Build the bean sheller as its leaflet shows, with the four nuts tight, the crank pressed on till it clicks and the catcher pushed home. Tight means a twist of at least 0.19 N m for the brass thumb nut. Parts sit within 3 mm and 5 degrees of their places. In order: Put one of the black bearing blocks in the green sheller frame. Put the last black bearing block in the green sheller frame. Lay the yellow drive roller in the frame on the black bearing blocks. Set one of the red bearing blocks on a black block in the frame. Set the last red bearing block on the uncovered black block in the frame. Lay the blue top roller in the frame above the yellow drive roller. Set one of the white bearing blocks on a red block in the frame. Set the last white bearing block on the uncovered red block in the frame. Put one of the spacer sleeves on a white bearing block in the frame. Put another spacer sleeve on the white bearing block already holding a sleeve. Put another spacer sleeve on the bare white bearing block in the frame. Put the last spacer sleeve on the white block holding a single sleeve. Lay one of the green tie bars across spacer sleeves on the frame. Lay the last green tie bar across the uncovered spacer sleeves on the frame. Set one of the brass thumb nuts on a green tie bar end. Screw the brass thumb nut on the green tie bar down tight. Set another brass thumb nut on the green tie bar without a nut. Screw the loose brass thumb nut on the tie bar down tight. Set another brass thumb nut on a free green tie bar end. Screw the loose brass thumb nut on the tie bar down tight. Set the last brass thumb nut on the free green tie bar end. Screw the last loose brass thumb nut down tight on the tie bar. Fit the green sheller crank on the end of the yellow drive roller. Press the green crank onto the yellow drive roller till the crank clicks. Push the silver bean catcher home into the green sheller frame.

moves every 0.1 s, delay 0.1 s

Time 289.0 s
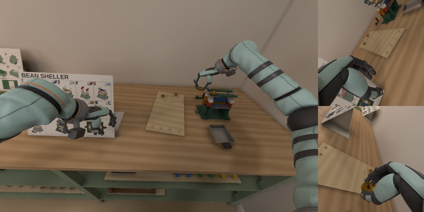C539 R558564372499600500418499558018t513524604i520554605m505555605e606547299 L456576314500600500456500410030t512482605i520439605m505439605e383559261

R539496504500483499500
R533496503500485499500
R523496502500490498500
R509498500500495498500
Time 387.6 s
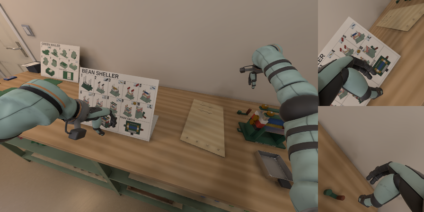C539 R636564388532594485545499589036t512515604i520564606m506564606e602542304 L457577314501600500456501410030t512482605i520439605m505439605e387559261

hold
hold
hold
hold
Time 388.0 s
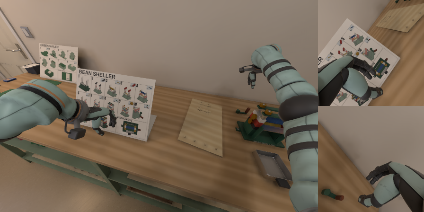C539 R635566389531594485545500589036t512515604i520564606m506564606e598542304 L455577314500600500456500410030t512482605i520439605m505439605e382559261

hold
hold
hold
R499512498
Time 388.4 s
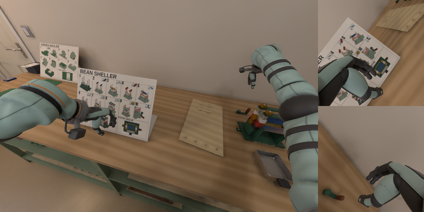C539 R635565389531594485545500589036t512515604i520564606m506564606e599542304 L456577314500600500456500410030t512482605i520439605m505439605e383559261

R498526498
R499537498
R500544498
R500547498
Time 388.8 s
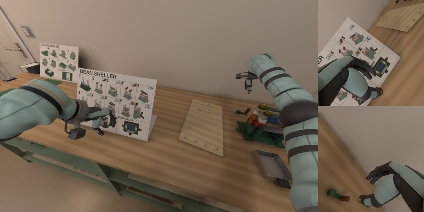C539 R635576389531594485545500589036t512515604i520564606m506564606e602547302 L456577314500600500456500410030t512482605i520439605m505439605e384559261

R499546498
R499539498
R499530498
R499515497
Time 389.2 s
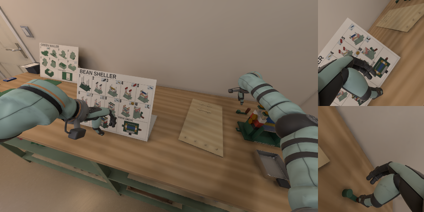C539 R635596389531594485545500589036t512515604i520564606m506564606e603557300 L456577314500600500456500410030t512482605i520439605m505439605e383559261

R499503497
R499498498
hold
R499499498
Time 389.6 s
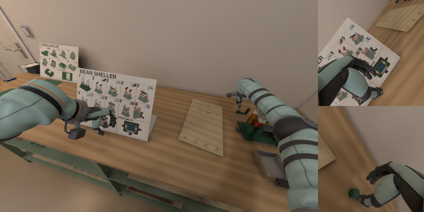C539 R635601389531594485545500589036t512515604i520564606m506564606e604559300 L456577314500600500456500410030t512482605i520439605m505439605e383559261

R501506497500498500500
R504514495500496500500
R506519494500497500500
R507520494
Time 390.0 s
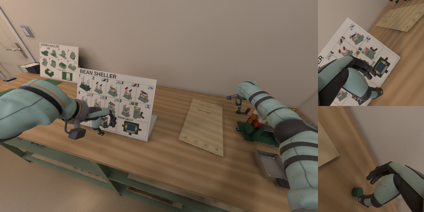C539 R637606388532594486542500591036t512515604i520564606m506564606e605560299 L456577314500600500456500410030t512482605i520439605m505439605e383559261

R506517495
R504513496
R501506497
hold
